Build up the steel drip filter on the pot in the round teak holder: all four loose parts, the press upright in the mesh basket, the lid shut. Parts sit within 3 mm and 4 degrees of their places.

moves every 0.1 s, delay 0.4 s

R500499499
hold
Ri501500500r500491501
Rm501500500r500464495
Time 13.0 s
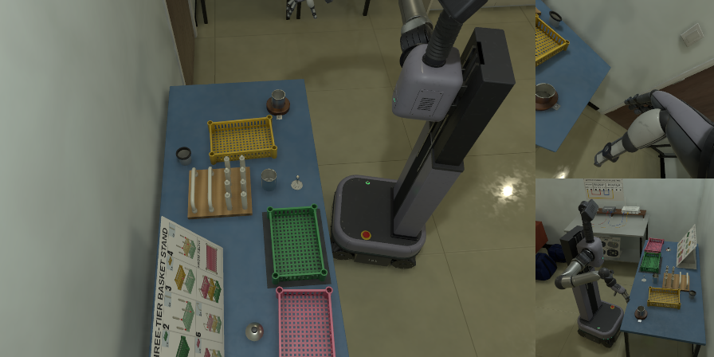C558 R530751591500600500401500515081t513490603i518589604m503590605r489590602e624728603

Ri502500500m502500500r502446473
Rr502457456
Rr502480461
Rr501497479
hold
Rr500500497
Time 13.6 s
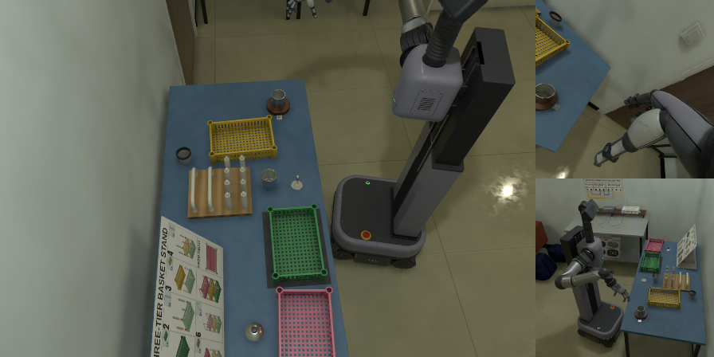C558 R530751591500600500401500515081t513490603i519589604m504590605r489553596e624728603

B502502504
B507506515
B514512530
B520518545
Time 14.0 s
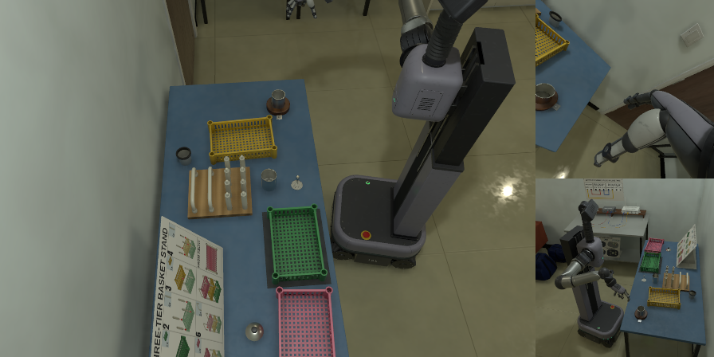C558 R530751591500600500401500515081t513489603i520589604m505590605r492533557e624728603

B525523556
B529526564
B531528569
B531529571
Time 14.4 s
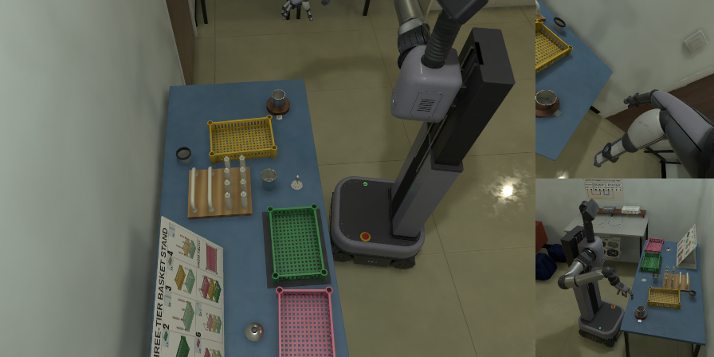C558 R520750581500600500400500509081t513489603i520589604m505590605r492533556e608728598

B530528569
B528526564
B524522555
B519517543
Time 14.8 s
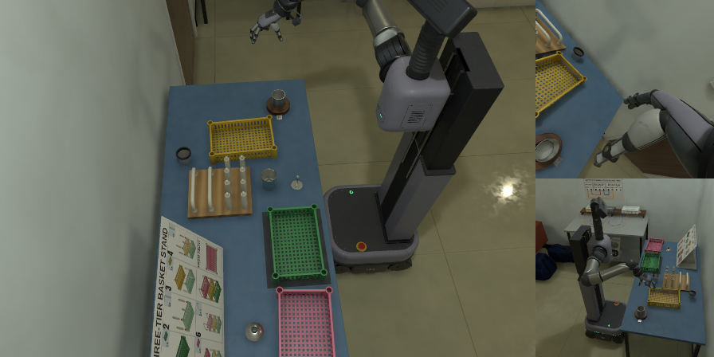C558 R490751546500600500401500489081t513489603i520589604m505590605r491533556e573728579

B513512530
B507506515
hold
hold
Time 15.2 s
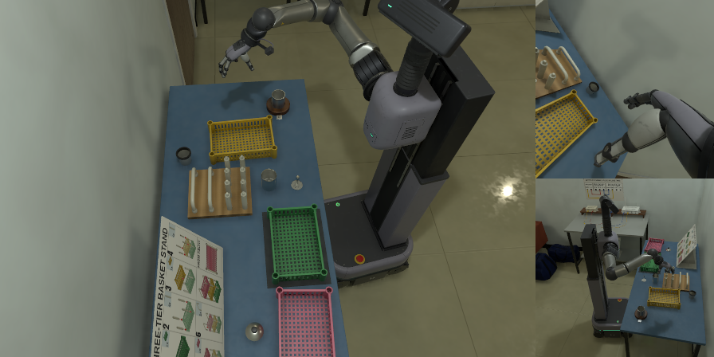C558 R471751512500600500404500472081t513489603i520589604m505590605r491533556e551728562

hold
hold
hold
hold
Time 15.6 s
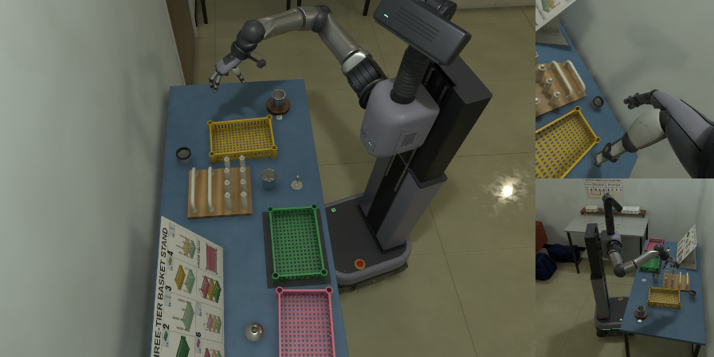C558 R466751500500600500406500467081t513489603i520589604m505590605r491533556e543728555

hold
R507509491500499500500
R513519481500497500500
R520530471500496500500
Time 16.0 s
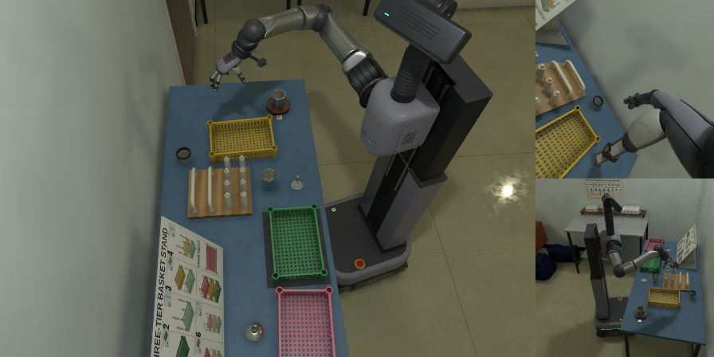C558 R467751500500600500406500467081t513489603i520589604m505590605r491533556e543728555

R525536466500495500500
R527540463500495500500
R528540462500495500500
R528540461500495500500
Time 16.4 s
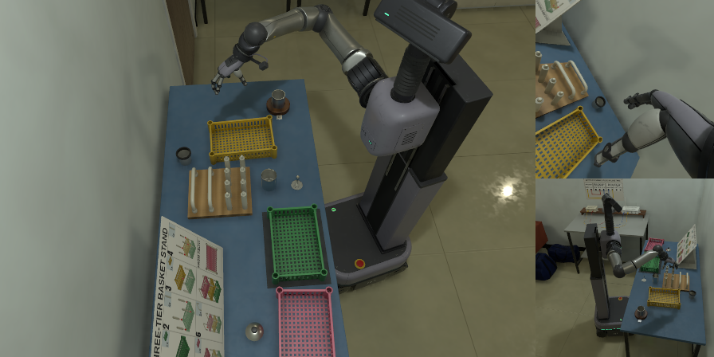C558 R469754498500600500406500466081t513489603i520589604m505590605r491533556e544729555

R527540461500494500500
R527541461499494500500
R527541462499494500500
R528541462500495500500
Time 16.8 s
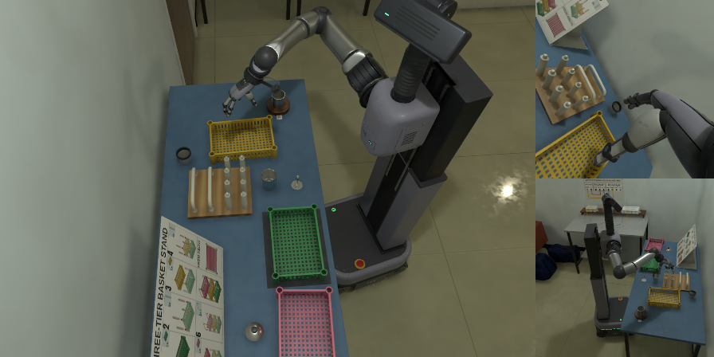C558 R478768485500600500408500460081t513489603i520589604m505590605r491533556e543730555

R528541463500495500500
R526542464500495500500e467498470
R524543466499494500500e468506469
R519538474499495500500
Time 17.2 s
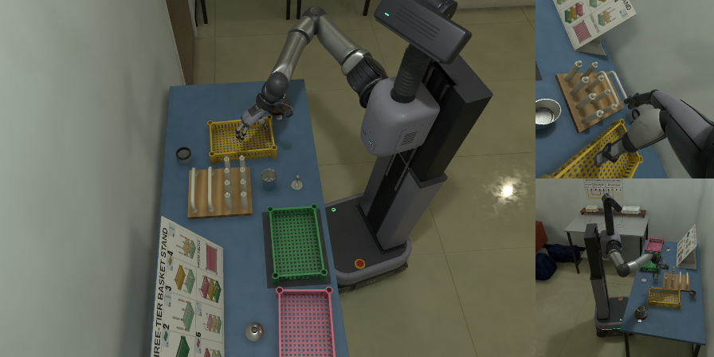C558 R489785470500600500412500453081t513489603i520589604m505590605r491533556e535726549

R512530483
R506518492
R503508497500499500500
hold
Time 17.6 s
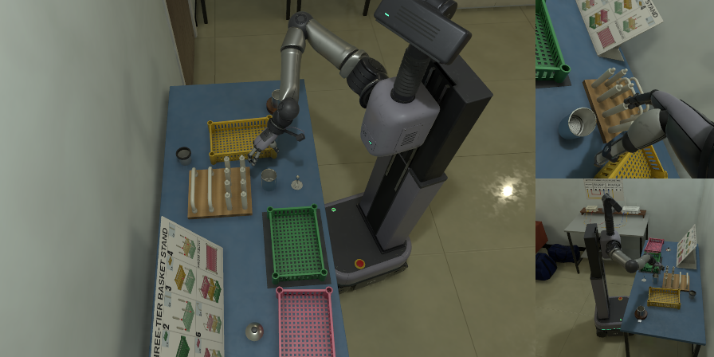C558 R497798458500600501415500448081t513489603i520589604m505590605r491533556e525726540

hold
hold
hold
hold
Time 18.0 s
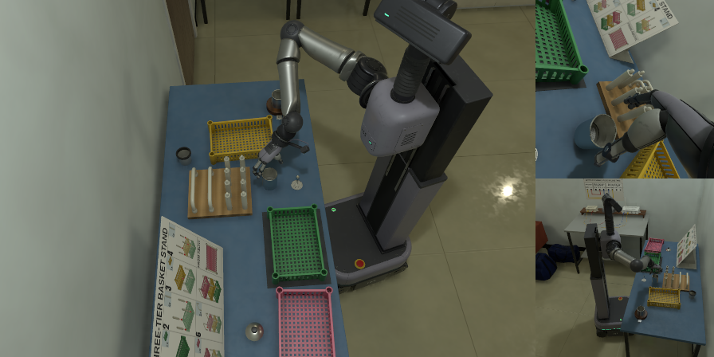C558 R500807454500600500416500446081t513489603i520589604m505590605r491533556e520729535

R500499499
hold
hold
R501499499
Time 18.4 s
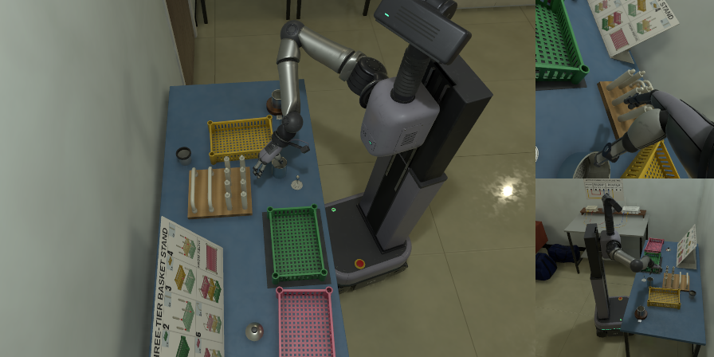C558 R500807454500600500416500445081t513489603i520589604m505590605r491533556e520729535

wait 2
R504499504500496500500
R507499509500491500500
R511499514500487500500
R513500517500484500500
R514500518500482500500
R514500519500482500500
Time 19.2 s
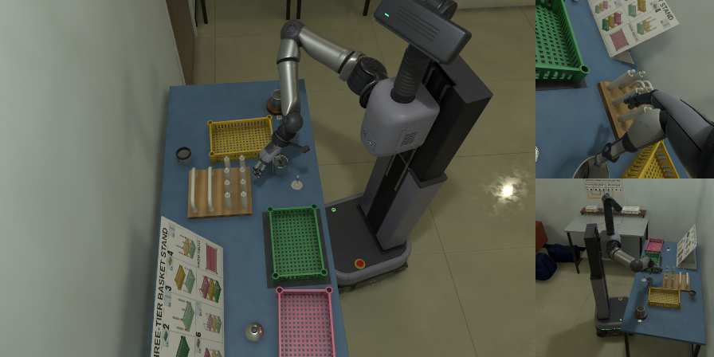C558 R500807454500600500417500444081t513489603i520589604m505590605r491533556e521729535

R514499519500482500500
R514499518500482500500
R512499514501485500500
R509500510501489500500
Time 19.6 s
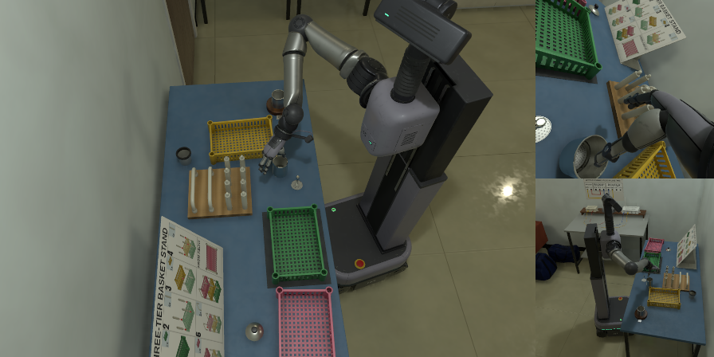C558 R505807460500600500429500429081t513489603i520589604m505590605r491533556e529729544

R505500505500493500500
hold
hold
hold
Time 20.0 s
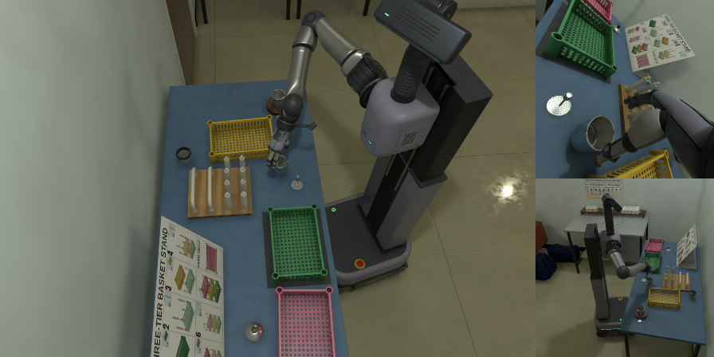C558 R509806467500600500446500416081t513489603i520589604m505590605r491533556e540733553

hold
R498512498t500505501i500492501m500495500
R497525497e479494487
R498534497m500495500
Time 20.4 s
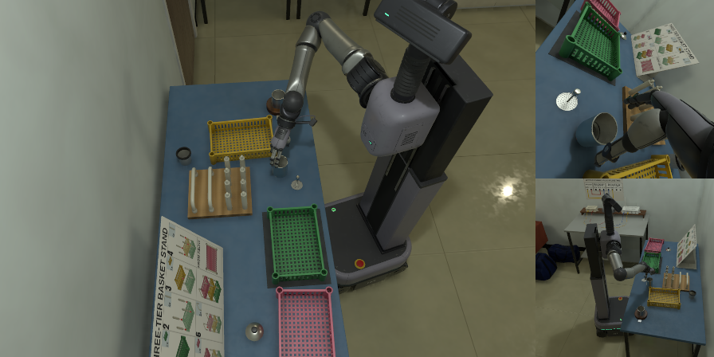C558 R511807469500600499452499413081t513489603i520589604m505590605r491533556e543735555

R500534498t500506500i500497500m500495500
R501523499m500495500
R502510499500500500500t500508501i500496500
Rt500501500i501500500
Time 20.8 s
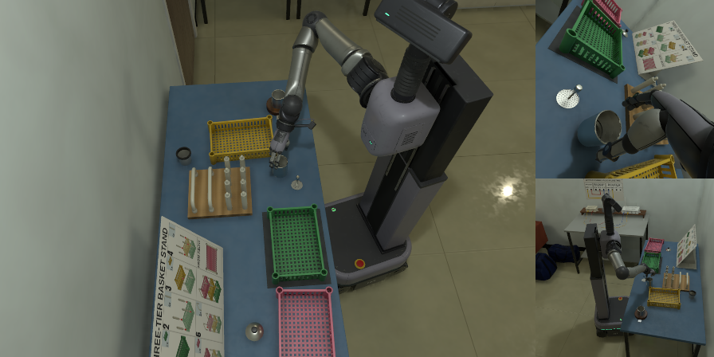C558 R510812468500600500451500413077t513494604i520581605m505585605r491533556e539733553

Ri500501500
hold
Rt500504500i500496500m500496500
R500500499t500512500i500488500m500488500
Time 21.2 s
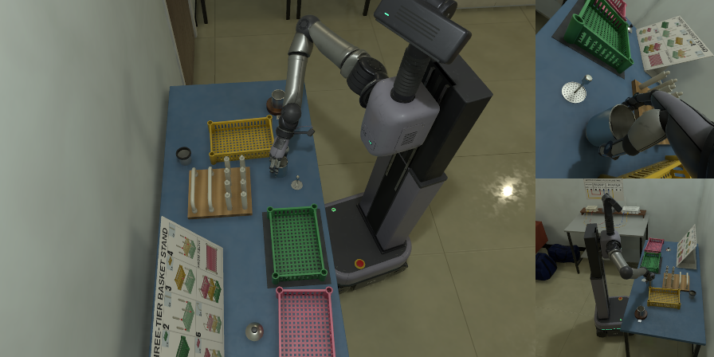C558 R510820468500600500451500413066t513501605i520579605m505580605r491533556e534734550

Rt500512500m500488500
Rt500501500i499500500m500499500
Rt500504500i500501500m500501500r500500499
Rt500510500i500498500m500498499r500500497
R500498500t500514499i500495500m500495499
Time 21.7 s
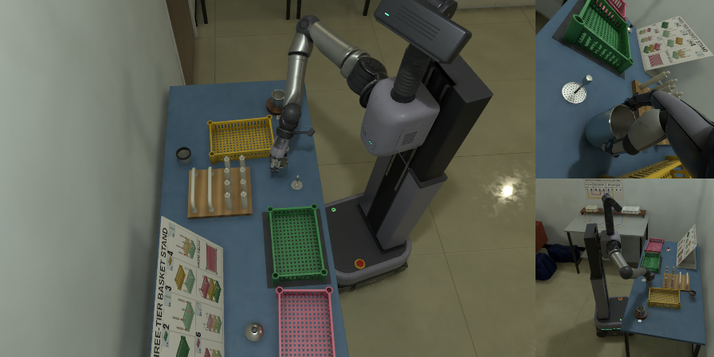C558 R510820468500600500451500413053t513506605i520572606m505573605r491533556e534734550

R500490500t500511499i499495500
R499479500500501500500t501513498i499491499m500491499r500500498
R495466505500507500500r500500498
R490458512500513500500t501514499m500491499r500500498
R482460523500517500500r500500498
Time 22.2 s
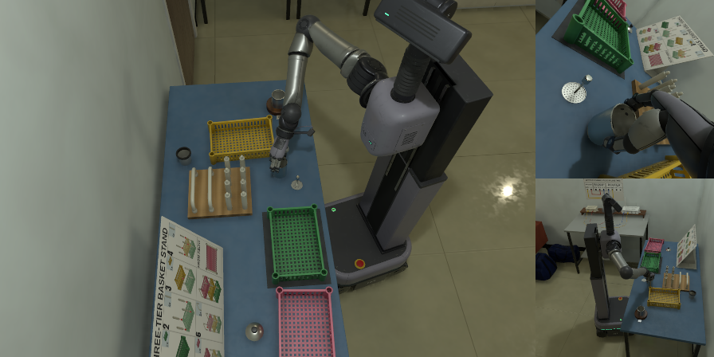C558 R510819468500600500451500413050t513510605i520572606m505573605r492533553e534734550

R474468532500518500500e546539519
R467480540500518500500t501516498m500493499r500501498e538535511
R463488545501519500500e529526506
R464492548501519500500e523520503
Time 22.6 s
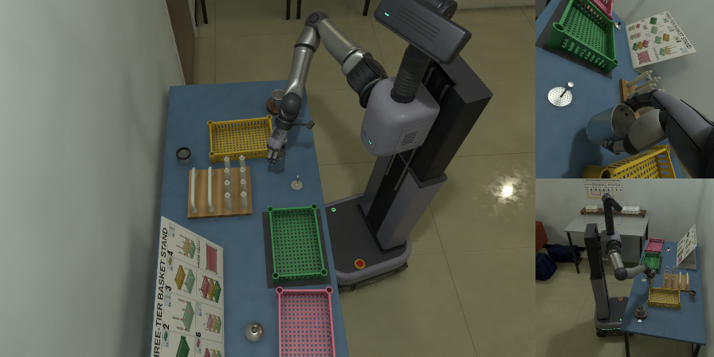C558 R507807471500600500442499418049t513509605i520570605m505571605r492533551e542735555

R468493550501519500500t501515498r500501499e521517502
R480493553501519500500e529522501
R494493555500520500500
R512493554500520500500r500501499
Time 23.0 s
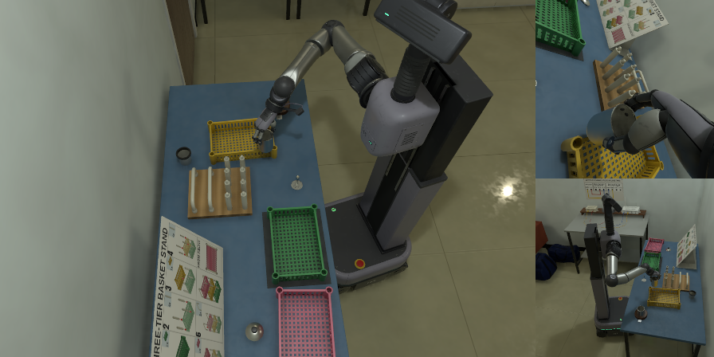C558 R495800486500600499425499434049t513509605i520571605m505571605r491534549e557748560

R525493552501520500500
R534493549501520500500e561516492
R537494547501519500500e561498493
R535496548501519500500e557481495
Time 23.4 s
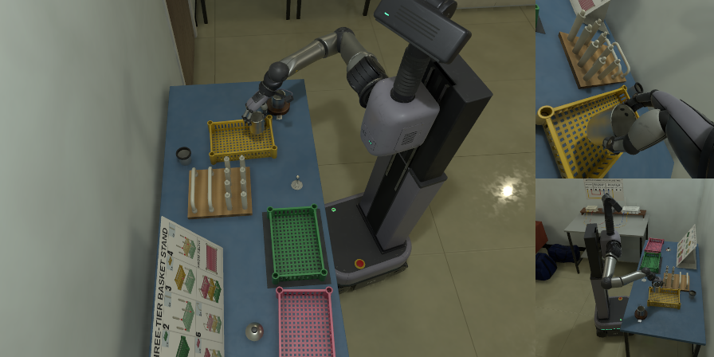C558 R489798506500600499411500454049t513509605i520571605m505571605r491535548e567756561

R530498551501519500500e549469496
R522501555501519500500e538465497
R514503556501519500500e525463499
R507504547501516500500e513468501
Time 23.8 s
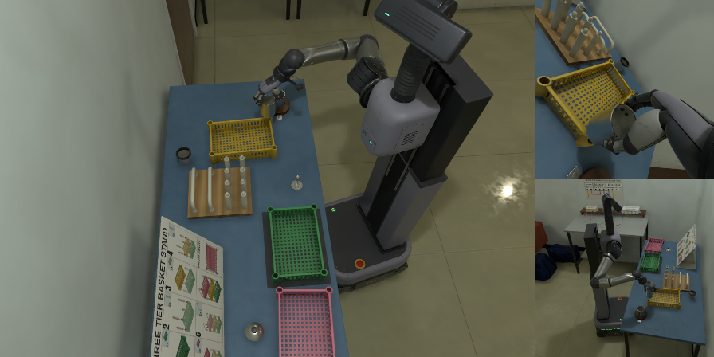C558 R502795527500600499402499480049t513509605i520571605m505571605r491536547e594760558

R503503535501512500500e504475502
R500502520500507500500e500485502
hold
hold
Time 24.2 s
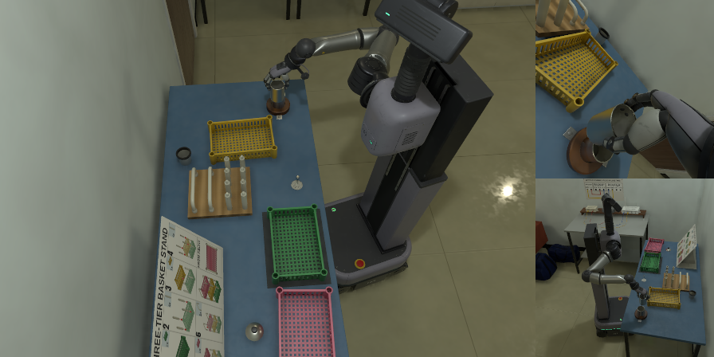C558 R508796547500600500400500504049t513509605i520571605m505571605r491536547e605747557

hold
hold
hold
hold
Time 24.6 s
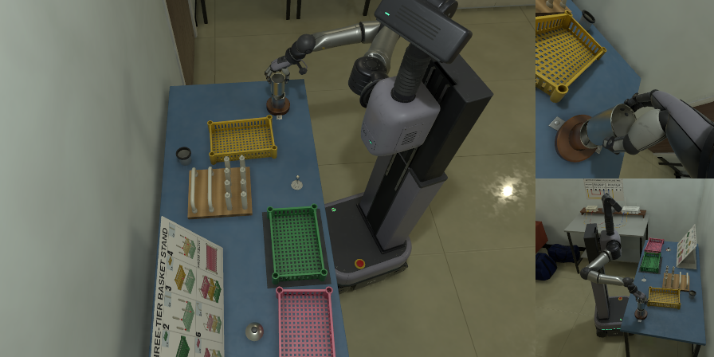C558 R508797552499600499400500510049t513509605i520571605m505571605r491536547e605743558

R499499498
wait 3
R501501499
R502503499
R503504500e501494500
R502505500e500492501
R501505500e498494501
R500506499e498496501
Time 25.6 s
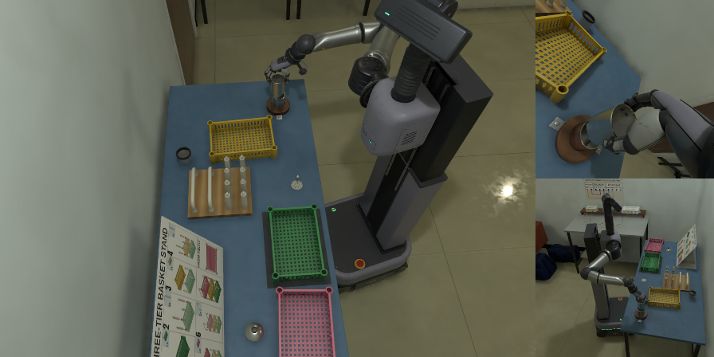C558 R508797552499600500400499510049t513509605i520571605m505571605r491536547e605743558

R500506499e497497501
R500506498e497497501
R500506498e497495502
R500506499
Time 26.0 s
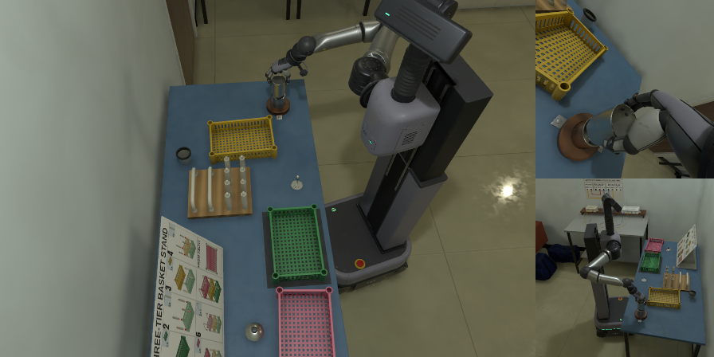C558 R509799552499600500400500510049t513509605i520571605m505571605r491536547e606742558

R500506499
R500503499
R500502499
hold
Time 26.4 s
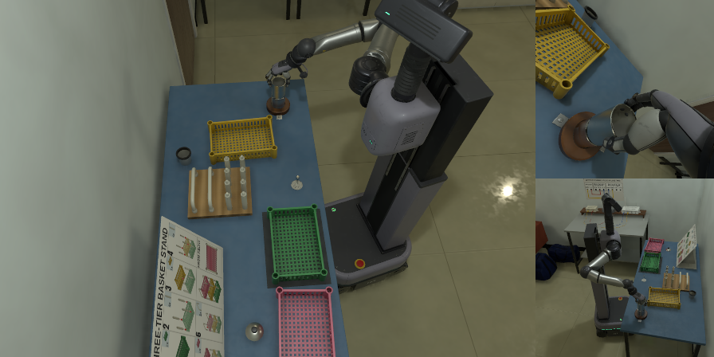C558 R509802552499600500400500510049t513509605i520571605m505571605r491536547e605740558

hold
Rt500510499i500495500m500495499
Rt500502500i500499500m500499500
Rt500499500i500501500m500501500
Rt500498500i500503500m500502500
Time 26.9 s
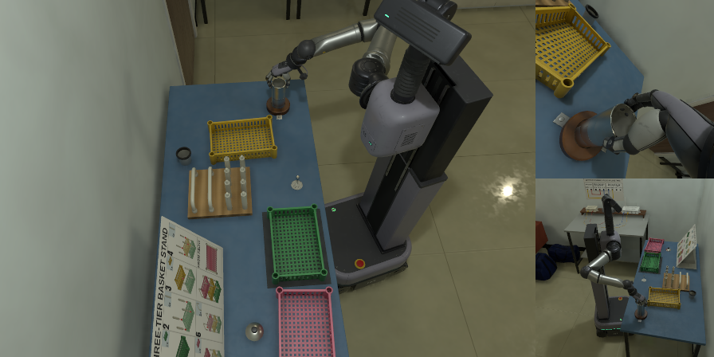C558 R509803552499600500400499510052t513507604i520571605m505572605r491536547e604740559

Rt500497500i500504500m500504500
Rt500494500i500505500m500505500r500500501
Rt500492500i500506500m500507500r500499504
Rt500494500m500504500r500498505
Rr500498506
hold
R499495499r500500503
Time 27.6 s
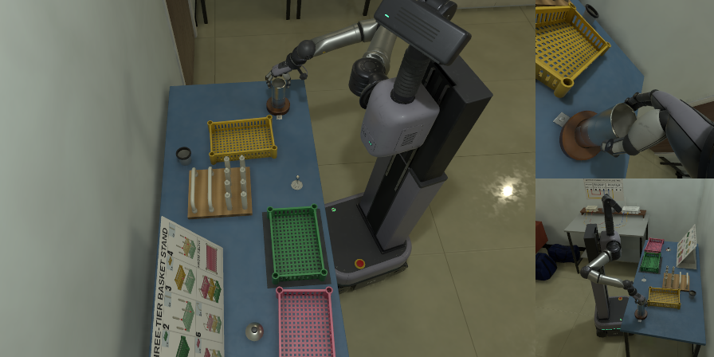C558 R509804552500600500400500510060t513503605i520576605m505576605r491536548e604740559

R499480499
R495469496r500500501
R483471485501498499500
R468483474501497499500e464489513
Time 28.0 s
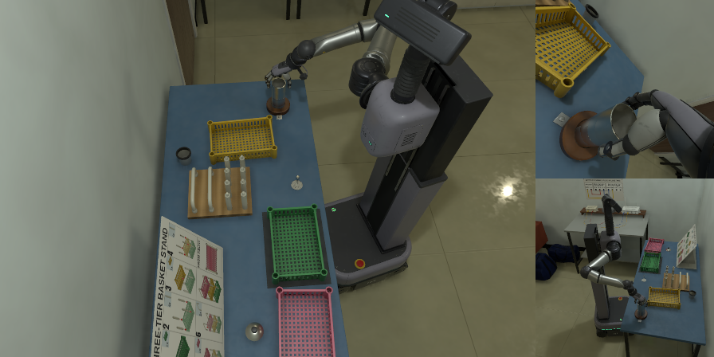C558 R509804552499600500400499510068t513498604i520579605m505579605r492534554e604740559

R457496466500496500500e447493515
R452504463500496500500
R451507461500496500500
R451508461500496500500
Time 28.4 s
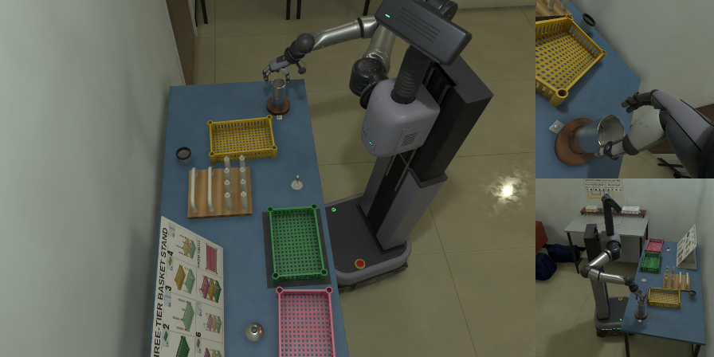C558 R506794549500600500400500509068t513498604i520579605m505579605r492534555e603738559

R451508461500496501500
R451508461500496501500
R451508461500496501500
R451509461500496500500
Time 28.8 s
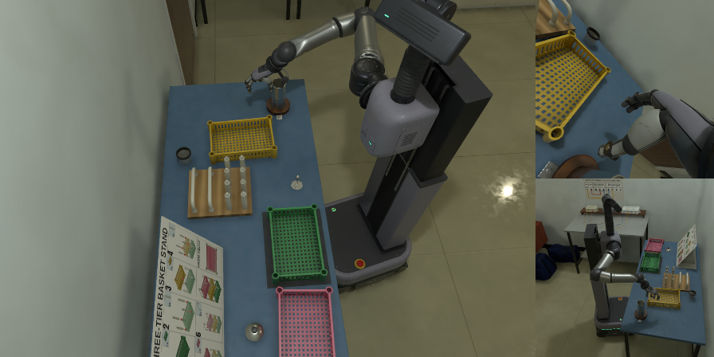C558 R488796536501600500400501504068t513498604i520579605m505579605r492534555e583737564

R451509461500496500500
R451508461500496501500
R451508461500495501500
R452508461500495501500
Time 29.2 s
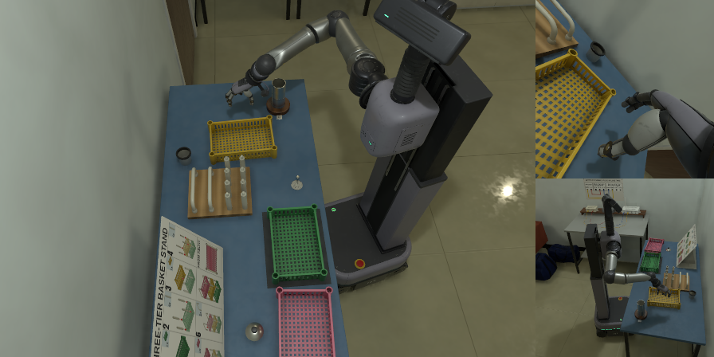C558 R470799522500600500400500498068t513498604i520579605m505579605r492534555e559739562

R452508461500496501500
R452509462501496501500
R452509462501496501500
R452510463500496501500
